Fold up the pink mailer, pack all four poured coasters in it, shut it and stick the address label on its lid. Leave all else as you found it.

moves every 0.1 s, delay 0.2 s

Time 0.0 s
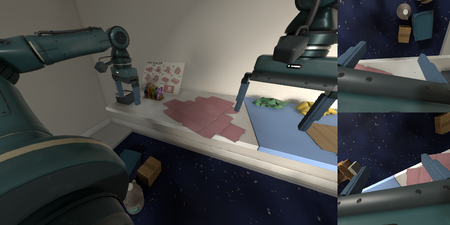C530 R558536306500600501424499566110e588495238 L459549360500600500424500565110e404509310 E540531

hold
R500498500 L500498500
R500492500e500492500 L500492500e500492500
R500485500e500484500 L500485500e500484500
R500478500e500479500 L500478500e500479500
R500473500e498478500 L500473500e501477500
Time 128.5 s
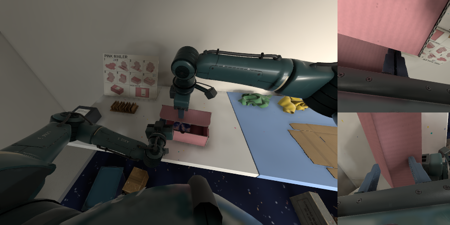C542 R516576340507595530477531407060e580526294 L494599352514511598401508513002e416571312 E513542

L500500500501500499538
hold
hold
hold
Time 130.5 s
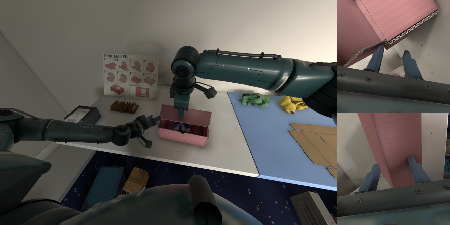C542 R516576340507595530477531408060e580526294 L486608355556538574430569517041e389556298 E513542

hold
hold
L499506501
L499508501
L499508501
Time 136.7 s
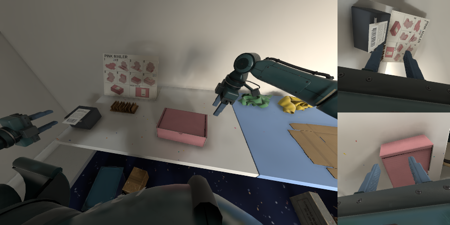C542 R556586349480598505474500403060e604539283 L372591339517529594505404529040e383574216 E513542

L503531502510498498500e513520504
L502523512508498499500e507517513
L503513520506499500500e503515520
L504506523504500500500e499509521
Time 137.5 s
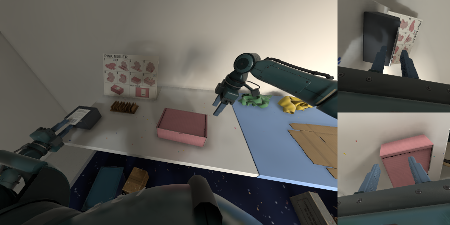C542 R556586349480598505474500403060e604539283 L374608347515507599501400507030e391590224 E513542

hold
L500500500500500500470
hold
hold
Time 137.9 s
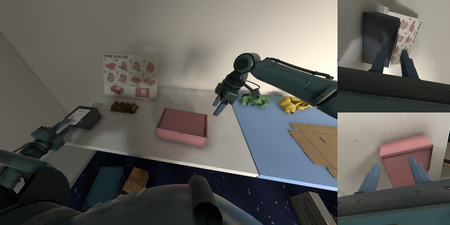C542 R556586350480598505474500403060e604539283 L374608347515507599501400507030e391590225 E513542

hold
hold
hold
L500499500
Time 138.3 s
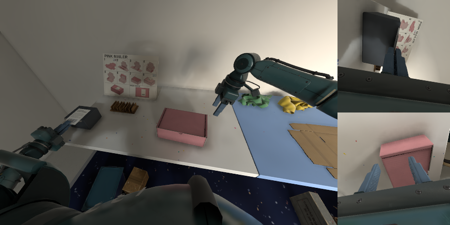C542 R556586350480598505474500403060e604539283 L374608347515507599501400507001e391590225 E513542

L501492501
L502481503
L502472504
L508468504499501500500
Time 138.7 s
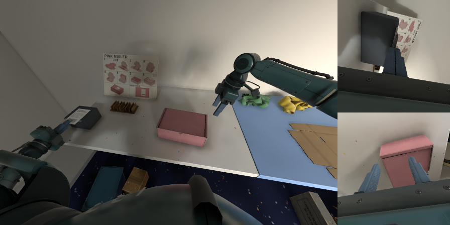C542 R556586349480598505474500403060e604539283 L374606348515507599501400507000e390589224 E513542

L520470506498501500500
L534476508498501500500
L546487510499502500500
L553494510499502500500
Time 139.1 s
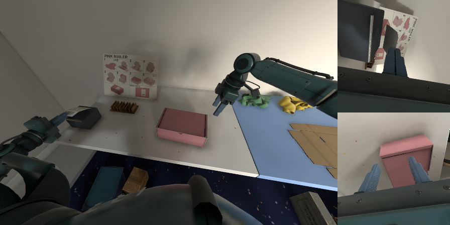C542 R556586350480598505474500403060e604539283 L378594350516509598502400509000e383579223 E513542

L555496510499502500500
L551497509
L539499507499501500500e487483522
L530498506e480464529
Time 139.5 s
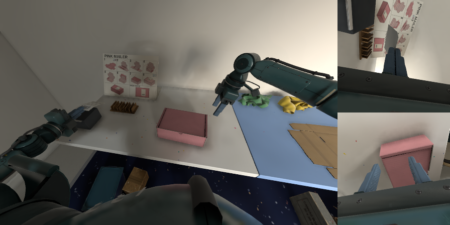C542 R556586349480598505474500403060e604539283 L399590354518511598502401511000e378572228 E513542

L529498505499502500500e480455537
L536497506e484455545
L546497508499502499500e492458560
L553498509498502499500e500460571
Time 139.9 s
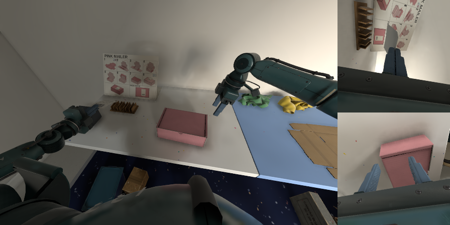C542 R556586349480598505474500403060e604539283 L413589357519513597503401513000e371559240 E513542

L556498509498502500500
Re501500500 L556498508498502500500e519479569
L556498507
L556498504498501500500
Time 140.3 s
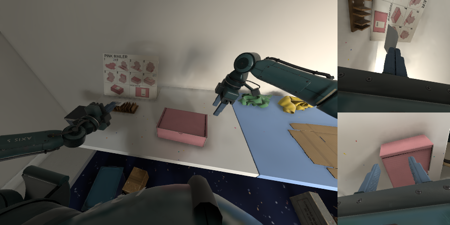C542 R556586349480598505474500403060e604539283 L434587361521515597503401514000e371543268 E513542

Re501500500 L556499500e528513545
L555500495499501500500e529524538
R499500499 L555502491499501500500e537519541
L556501488e544510543
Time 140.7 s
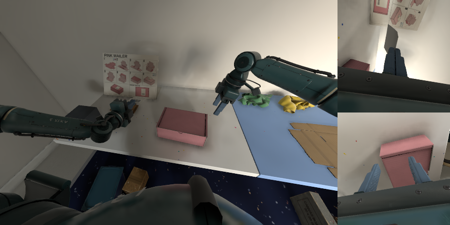C542 R556585349480598505474500403060e604538283 L458585363523516596504401516000e383539293 E513542

L553503484e549512539
L551503481e551514534
L550504478e553516529
L550504477e555519523
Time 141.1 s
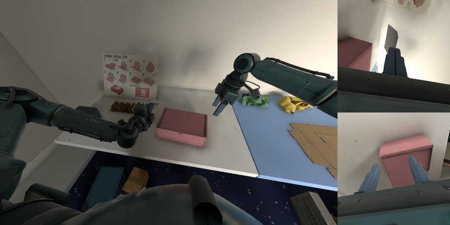C542 R555586349480598505474500403060e604539283 L482587358524517596504401516000e401547310 E513542

L550505476e557519518
L546505477500500499500e554518512
L539503481e547515506
L528502487e532510503
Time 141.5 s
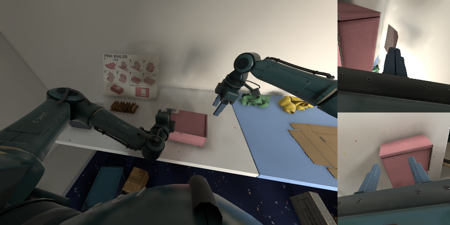C542 R556586349480598505474500403060e604539283 L503589349524517596505401516000e424554320 E513542

L513501494
L503501498
hold
hold
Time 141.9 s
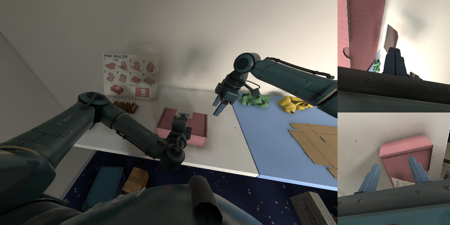C542 R556586349480598505474500403060e604539283 L516590343524516596504401516000e439559322 E513542

R487503503501500500470 L500508499
R473506507 L499516499
R459510510500501500500 L499520498
R453512511 L499519497
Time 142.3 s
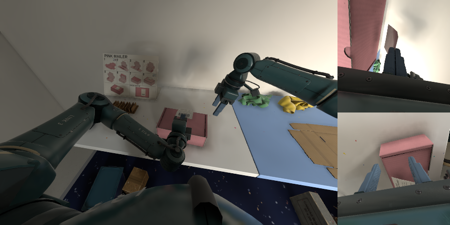C542 R554586350480598506474500403055e603539283 L516591343524516596504401516000e439560322 E513542

R450515511 L499519496499501500500
R452518511e462505517 L499517497
R461525509 L499511498499500501500
R473528507 L500504499
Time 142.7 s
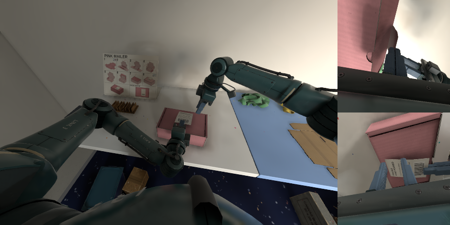C542 R535591355480598505473500404030e590542291 L515599341525516595504401516000e439565321 E513542

R487526504
R496520502
R500511501
R500510500
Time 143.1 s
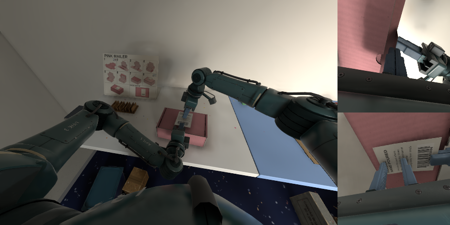C542 R522602358480598505473500404030e579546295 L515602341525517595505402517000e439566320 E513542

hold
hold
L501495501501500498513
L500494501
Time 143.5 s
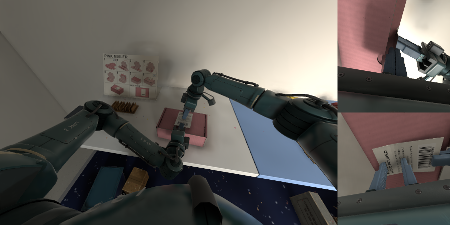C542 R522602358480598505474500404030e578547296 L515603341524518595506402517000e439566320 E513542

L500496500
L499500498e502498501
L496499489e503500500
R500507500 L493497478e504504498
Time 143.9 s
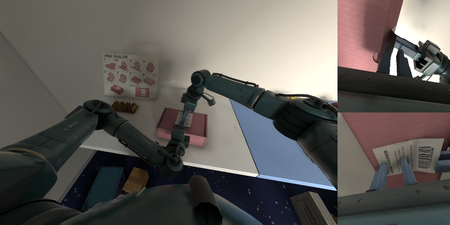C542 R522603358480598506473501404029e579547296 L515601341525517595505401517013e439565321 E513542

R500497500 L492496473e503510496
R499487498 L493496475e499517493
R497481489 L496497484500499500500e498515494
R495484478
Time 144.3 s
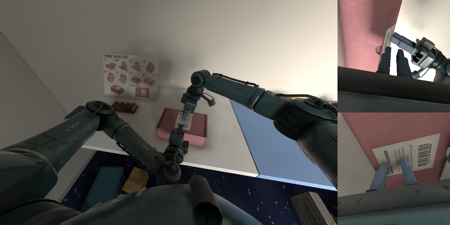C542 R522603358480598506473501404030e579547295 L513599333525517595505401516013e440567320 E513542

R493491471
R493498470 L500501501
R494509477e510503496
R497519487e506506497
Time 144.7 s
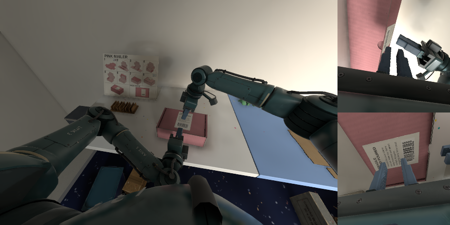C542 R520596350480598506473501404030e584544294 L512599329524517596505401516013e440571318 E513542

R498522495
R499518499
R500510500
hold
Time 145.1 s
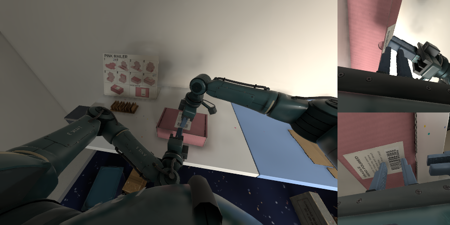C542 R518602343480598506473500404030e587546292 L512598329524517595505401516013e440571318 E513542

hold
hold
R500493499 L490497509497500500527e480500497
R504477499 L480493518495500501500e462493497
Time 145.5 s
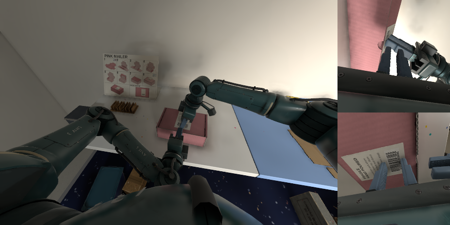C542 R518603344480598507473501404030e587547293 L512598329524517596505401516013e440571318 E513542

R517463498 L470488526491501503500
R534462495 L465484530488501504500
R546468494 L463483531485500505500
R550474494 L462483530482500506500
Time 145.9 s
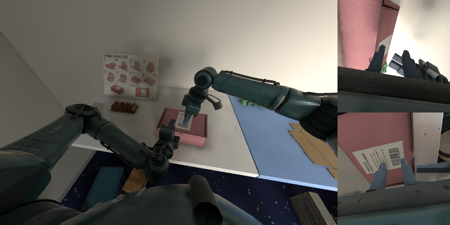C542 R523593342480598506473501404030e590543291 L503595337524528593507404527040e427567317 E513542

R545479494 L462483529481501506500e451458480
R535484495 L464483528482501505500e458461478
R519491497 L469485523485500504500
L476489517488500503500
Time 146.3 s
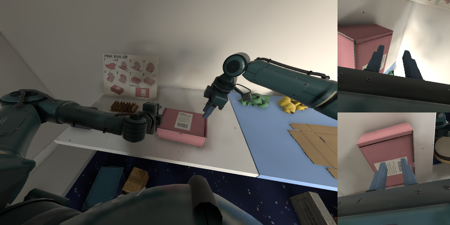C542 R543582340480598506473500404030e604538283 L486588350521552583514415550040e403550311 E513542

L487494510493500502500
hold
hold
hold
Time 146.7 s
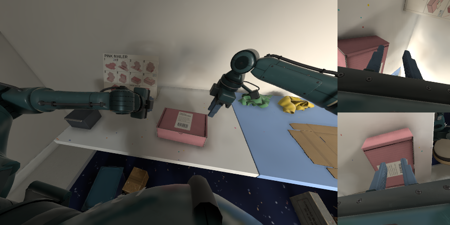C542 R546581339480598506474500404030e607537281 L478583356520564574516423562040e394541305 E513542

hold
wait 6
L499500500
hold
hold
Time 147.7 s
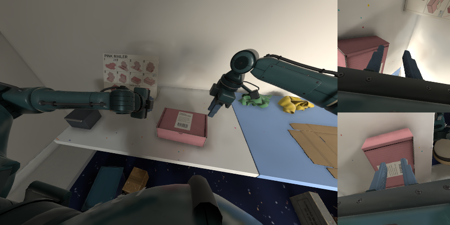C542 R546581339480598506473500404030e606537281 L478583356519564574516423562040e394541305 E513542

hold
hold
hold
hold
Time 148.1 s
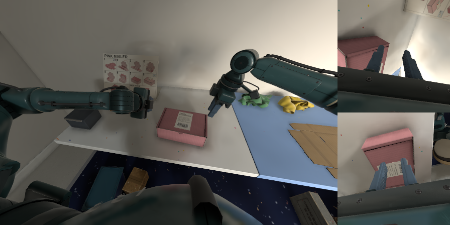C542 R546581339480598506473500404030e606537281 L478583356519564574516423562040e394541305 E513542

hold
hold
hold
hold
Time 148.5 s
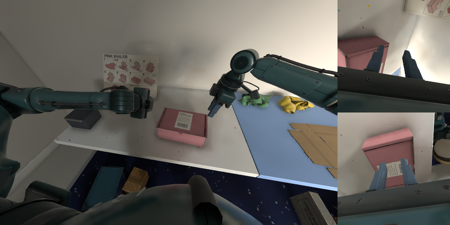C542 R546581339480598506473500404030e606537281 L478583356519564574516423562040e394541305 E513542

done
